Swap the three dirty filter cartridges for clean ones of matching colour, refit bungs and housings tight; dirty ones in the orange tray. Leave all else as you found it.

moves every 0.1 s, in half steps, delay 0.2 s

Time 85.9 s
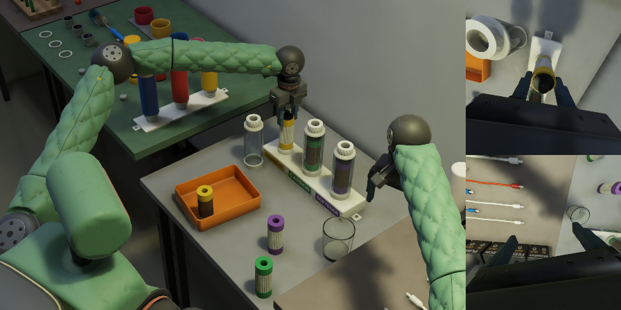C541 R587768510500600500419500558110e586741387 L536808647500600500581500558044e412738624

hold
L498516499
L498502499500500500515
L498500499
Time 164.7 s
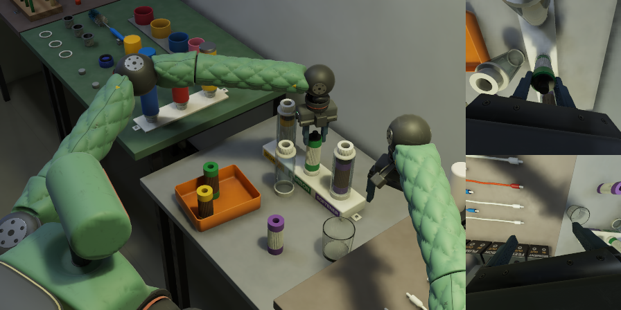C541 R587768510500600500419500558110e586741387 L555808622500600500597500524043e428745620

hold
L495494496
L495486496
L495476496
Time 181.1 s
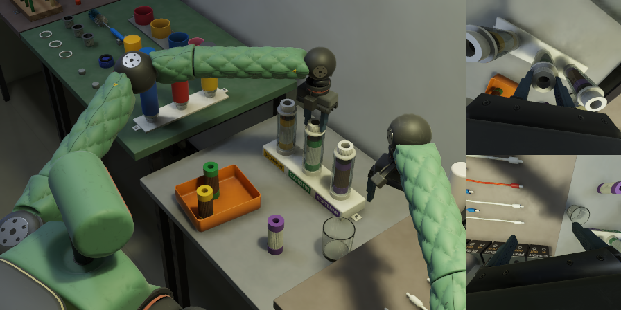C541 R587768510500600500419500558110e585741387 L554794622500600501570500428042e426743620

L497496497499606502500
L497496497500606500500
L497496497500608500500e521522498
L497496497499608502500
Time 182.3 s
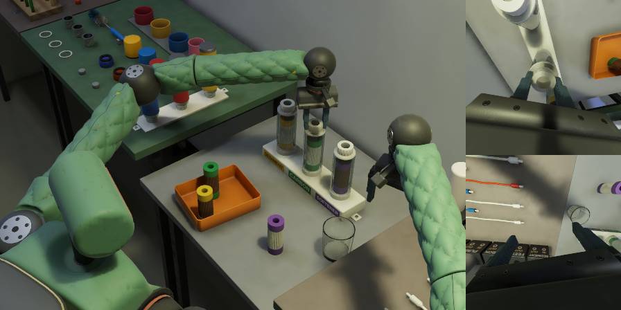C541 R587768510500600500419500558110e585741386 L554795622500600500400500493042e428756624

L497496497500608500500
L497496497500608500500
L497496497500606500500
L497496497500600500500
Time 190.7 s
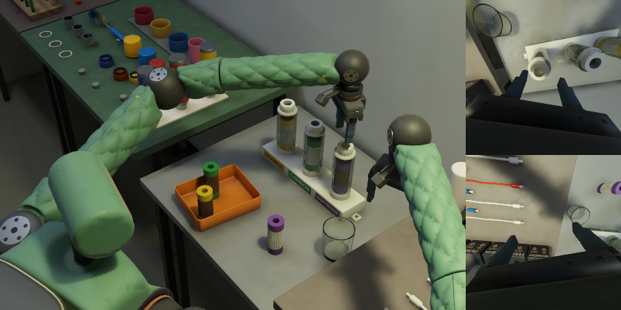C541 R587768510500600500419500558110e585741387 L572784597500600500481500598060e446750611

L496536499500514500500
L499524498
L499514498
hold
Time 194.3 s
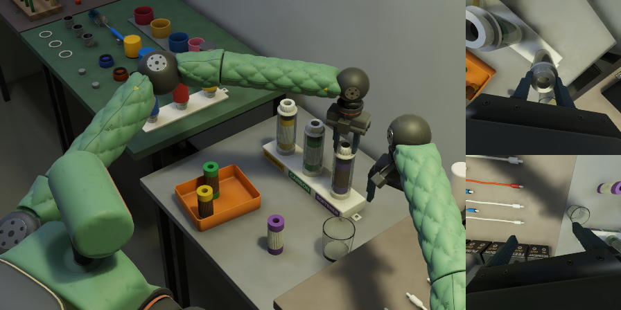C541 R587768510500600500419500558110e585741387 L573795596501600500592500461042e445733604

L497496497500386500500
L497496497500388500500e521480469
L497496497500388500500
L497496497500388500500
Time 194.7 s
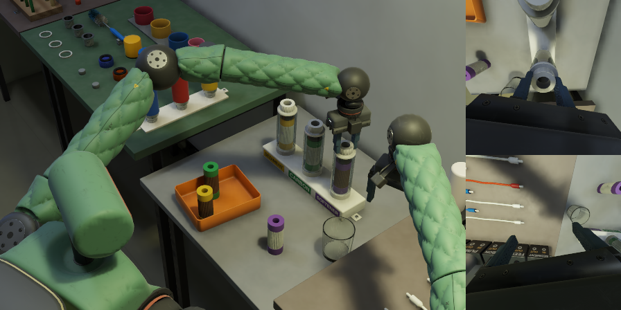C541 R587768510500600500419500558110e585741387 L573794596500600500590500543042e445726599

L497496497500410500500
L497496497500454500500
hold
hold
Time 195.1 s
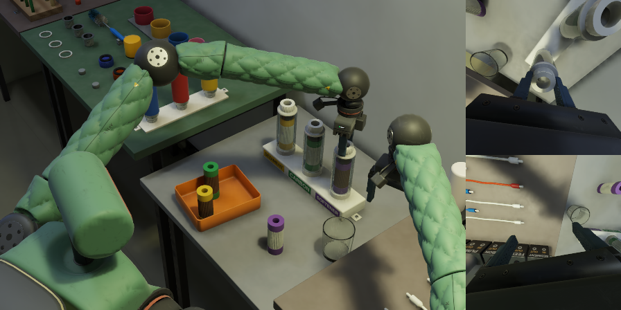C541 R587768510500600500419500558110e585741387 L573794596500600500542500591042e446719594

L496496499500500500500
hold
hold
hold
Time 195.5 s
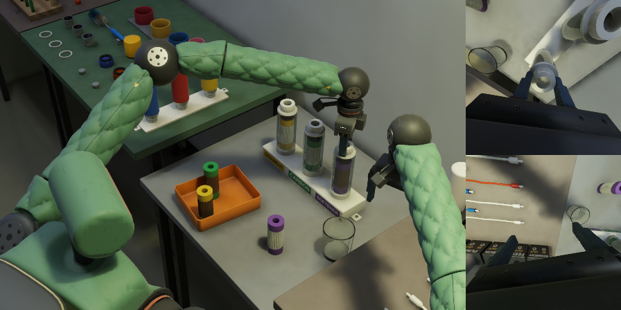C541 R587768510500600500419500558110e585741387 L573794596501600500539500592042e446719594

L496496499500500500500
hold
hold
hold
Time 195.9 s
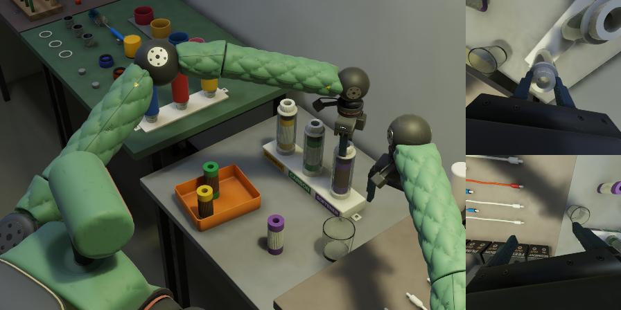C541 R587768510500600500419500558110e585741387 L573794596501600500539500592042e446719594

L496496499500500500512
hold
hold
hold
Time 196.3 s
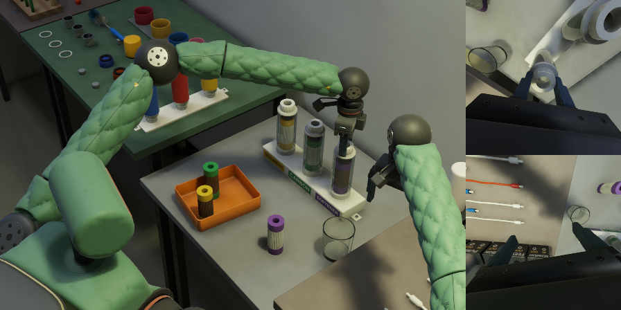C541 R587768510500600500419500558110e585741387 L573794596501600500539500592052e446719594

hold
L496498499500530500500
L496498499500574500500
L496498499500604500500
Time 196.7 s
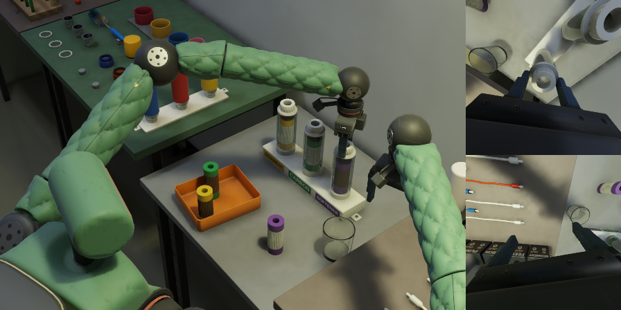C541 R587768510500600500419500558110e585741387 L573794596500600500541500591054e446719594

L498496499500614500500
L498498499500614500500
L496498499500612500500
L496496499500614500500
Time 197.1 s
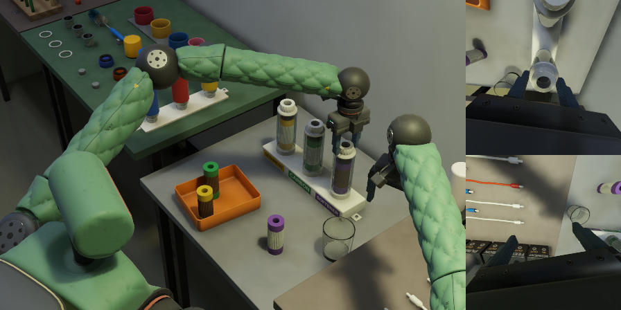C541 R587768510500600500419500558110e585741387 L573794596500600500592500540054e445725599

L496496499500614500500e516540511
L496496499501612498500
L496498499501612498500
L496498499500612500500
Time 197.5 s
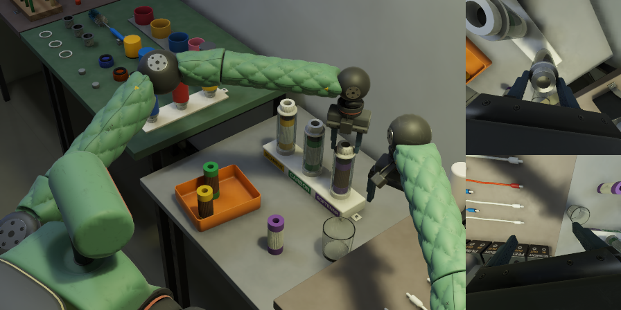C541 R587768510500600500419500558110e585741387 L573794596500600500591500459054e445732603

L498498499500614500500
L498498499500612500500
L496496499500612500500e518534501
L496496499500612500500
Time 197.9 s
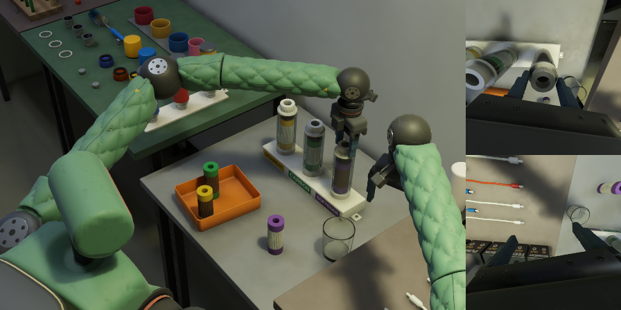C541 R587768510500600500419500558110e585741387 L573794596500600500541500409054e445738606

L496494499500612500500
L496498499500614500500
L498498499500614500500
L496498499500614500500
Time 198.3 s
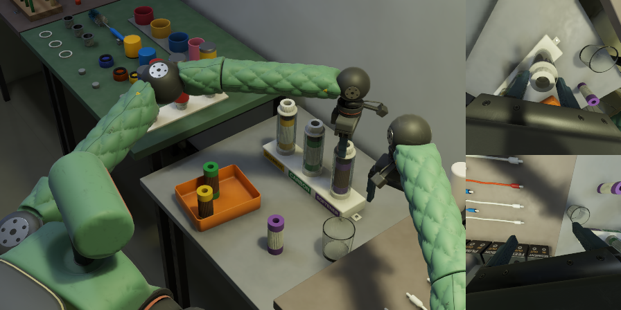C541 R587768510500600500419500558110e585741387 L573794596500600500452500412054e446743608

L496498499500612500500e515526498
L496496499500614500500
L496496499500612500500
L498498499500612500500
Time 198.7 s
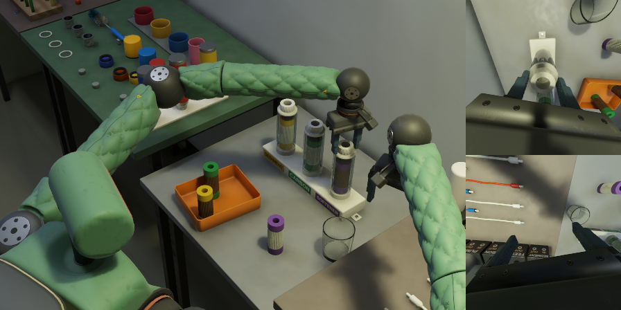C541 R587768510500600500419500558110e585741387 L573795596500600500403500477054e446748610

L498498499500614500500
L496496499500614500500
L496496499500612500500
L496498499500586500500e514516494
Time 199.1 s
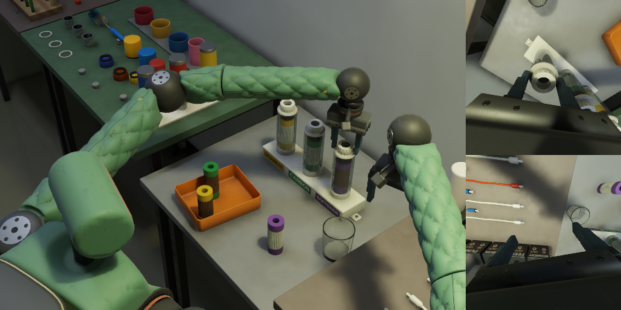C541 R587768510500600500419500558110e585741387 L573794596500600500417500556054e447752611

L498496499500546500476
L498494499500518500500
L496496499500508500500
L497498497
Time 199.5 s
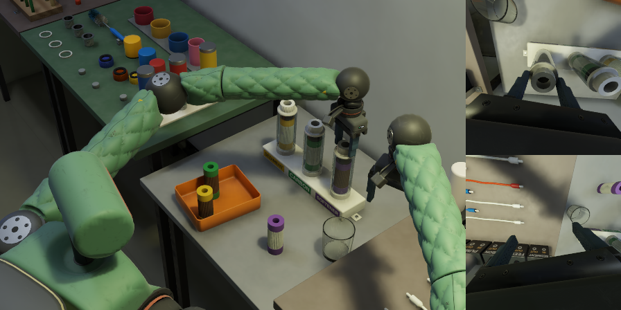C541 R587768510500600500419500558110e585741387 L573794596500600500455500589048e447754612

hold
hold
hold
hold
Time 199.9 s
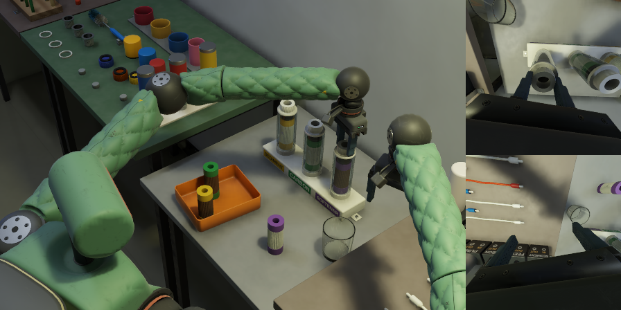C541 R587768510500600500419500558110e585741387 L573794596500600500458500591042e447754612

L496498499500456500500
L496498499500412500500
L497498497500394500500
L497498497500392500500
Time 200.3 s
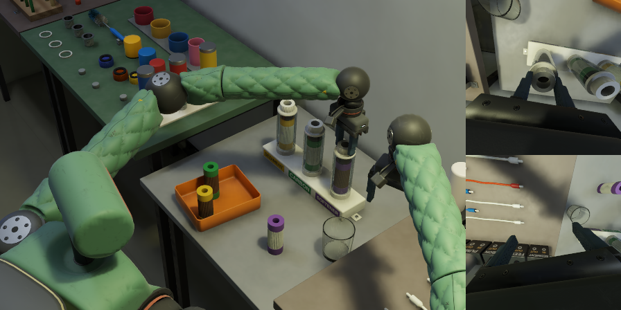C541 R587768510500600500419500558110e585741387 L573794596500600500447500585042e447754612

L497498497500394500500
L496498499500394500500e512490487
L496498499500392500500
L496498499500392500500
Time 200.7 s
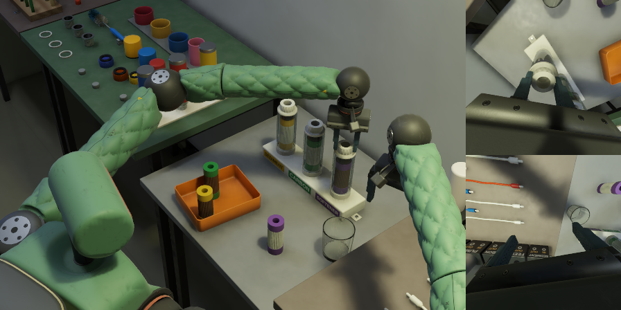C541 R587768510500600500419500558110e585741387 L573794596500600500401500515042e447751611

L496498499500392500500
L497498497500394500500
L497498497500394500500e513486485
L497498497500390500500
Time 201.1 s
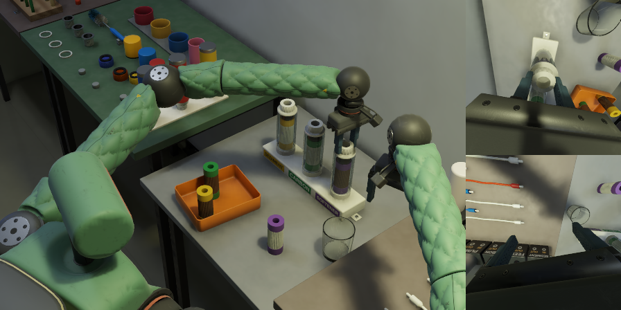C541 R587768510500600500419500558110e585741387 L573794596500600500420500440042e446747610

L496498499500392500500
L496498499500394500500
L496498499500392500500
L496498499500394500500e518484480
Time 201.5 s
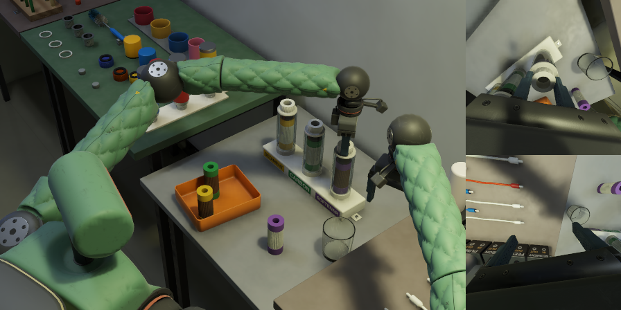C541 R587768510500600500419500558110e585741387 L573794596501600500486500401042e445742608

L497498497499392502500
L497498497499392502500
L497498497499392502500
L497498497500394500500
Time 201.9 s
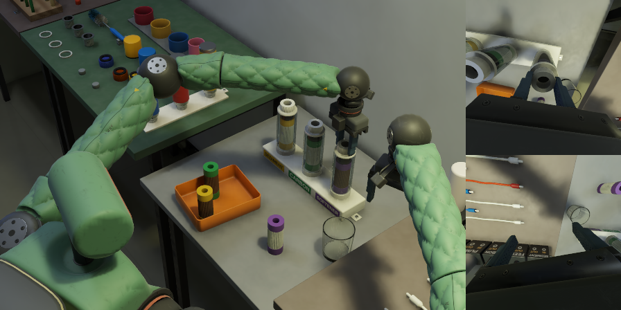C541 R587768510500600500419500558110e585741387 L573794596500600500561500421042e445737606

L497498497500392500500
L497498497500392500500e520482474
L497498497500392500500
L497498497500392500500
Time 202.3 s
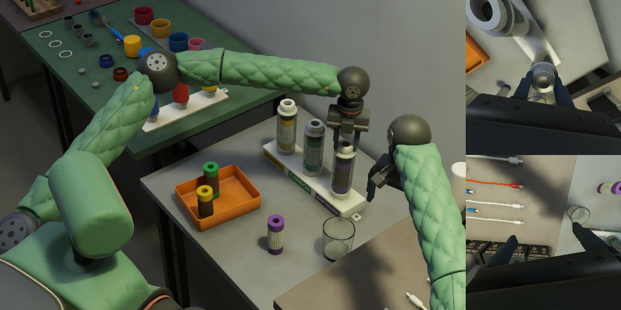C541 R587768510500600500419500558110e585741387 L573794596500600500599500486042e445732603

L497498497500394500500
L497498497500394500500
L497498497500392500500e521480469
L497498497500400500500
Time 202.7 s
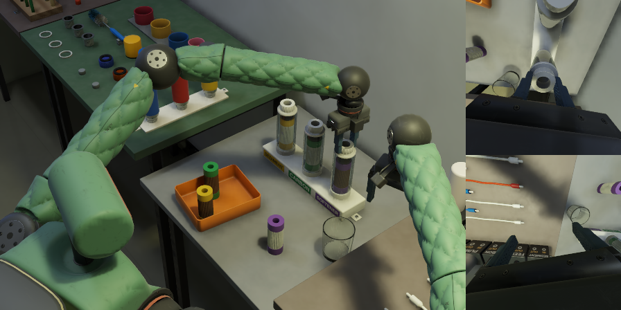C541 R587768510500600500419500558110e585741387 L573794596500600500580500560041e445725599

L497498497500438500500
hold
L497498497500496500500
hold
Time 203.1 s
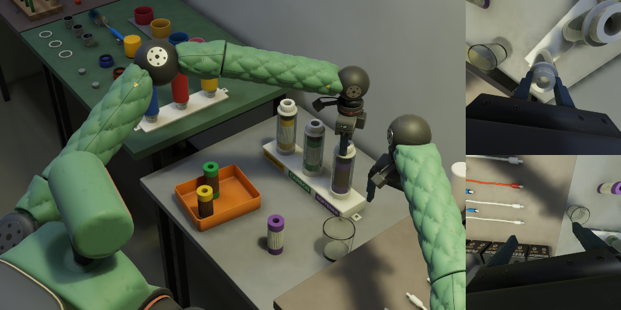C541 R587768510500600500419500558110e586741387 L573794596501600500534500594041e446719594

hold
L496496499500500500500
hold
hold
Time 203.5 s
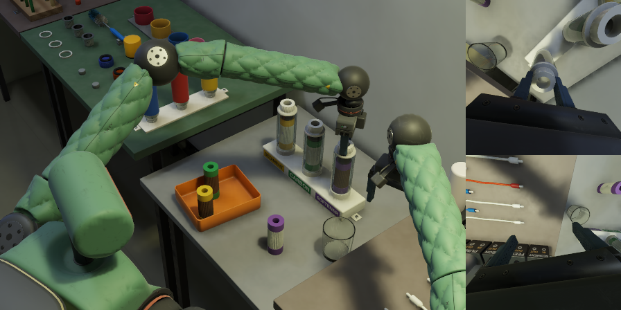C541 R587768510500600500419500558110e585741387 L573794596501600500533500594041e446718594

hold
hold
hold
hold
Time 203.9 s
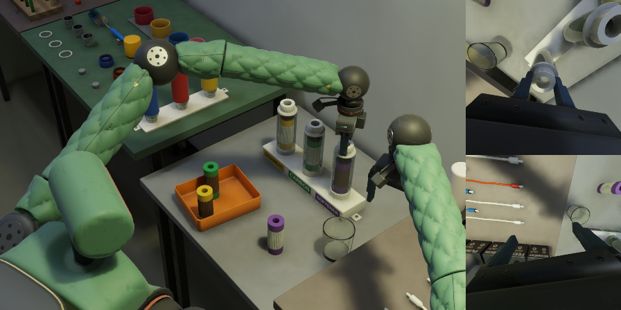C541 R587768510500600500419500558110e585741387 L573794596501600500533500594041e446718594

hold
L496496499500500500513
hold
hold
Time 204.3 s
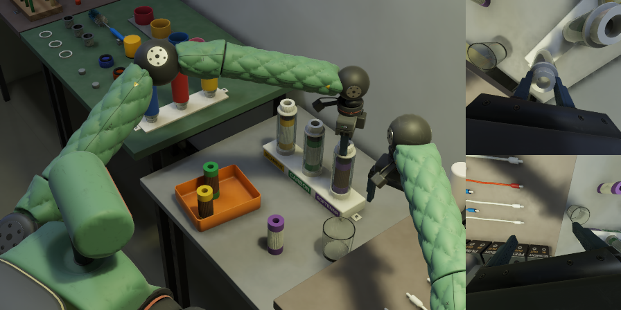C541 R587768510500600500419500558110e585741387 L573794596501600500533500594041e446718594

hold
hold
L496498499500528500500
L496498499500570500500
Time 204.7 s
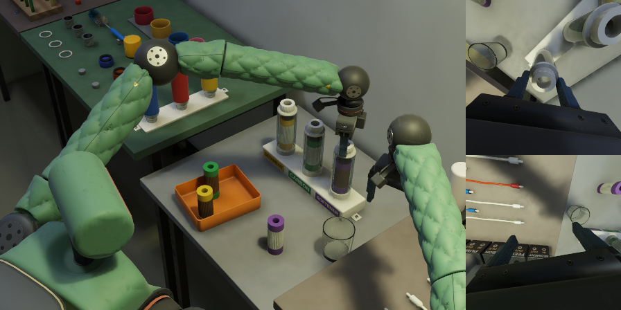C541 R587768510500600500419500558110e585741387 L573793596501600500533500594054e446718594

L496500499500598500500
L498498499502608501500
L498498499502610501500
L496496499500610500500
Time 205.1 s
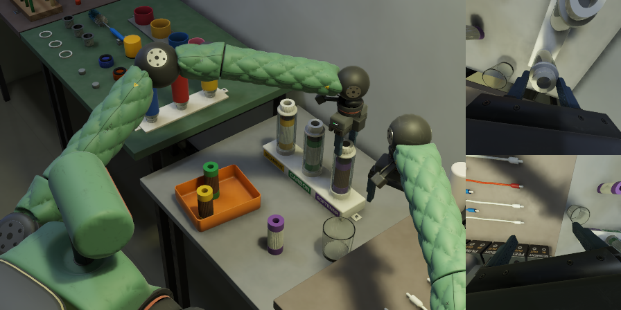C541 R587768510500600500419500558110e585741387 L573794596500600500569500572054e445723597

L496496499500610500500
L496496499500610500500e518542511
L496498499500610500500
L496498499500612500500
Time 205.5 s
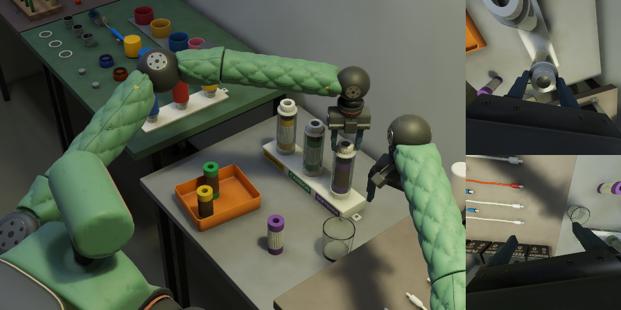C541 R587768510500600500419500558110e585741387 L573794596500600500599500489054e445730602

L496498499500610500500
L498496499500608500500
L498496499500610500500e518536503
L496496499500612500500
